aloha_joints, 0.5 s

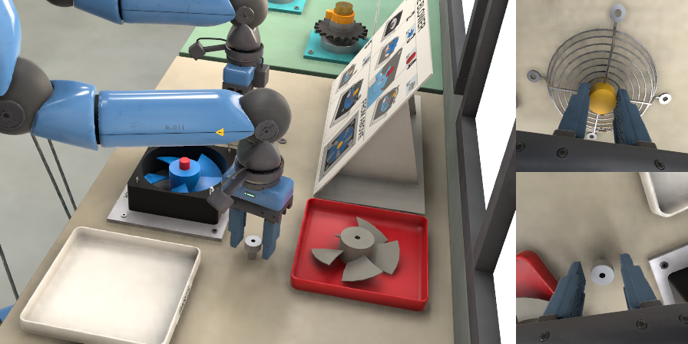R joints -6 7 84 0 -91 -57, 477 -171 31, 0 0 -100, -90 44 0, 43. L joints -5 3 90 0 -92 -12, 453 185 35, 0 0 -100, 29 96 0, 30. Torso joints 798. Base. Camera 435 -988 746, 4 81 -58, 100 -1 6
[-0.081, 0.050, 1.564, 0.000, -1.612, -0.214, 0.32, -0.111, 0.125, 1.461, 0.000, -1.587, -0.998, 0.46, 0.798, 0.000, 0.000, 0.000]

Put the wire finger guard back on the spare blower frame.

[-0.086, 0.046, 1.663, -0.001, -1.706, -0.253, 0.00, -0.111, 0.124, 1.462, 0.001, -1.587, -0.998, 0.46, 0.798, 0.000, 0.000, 0.000]
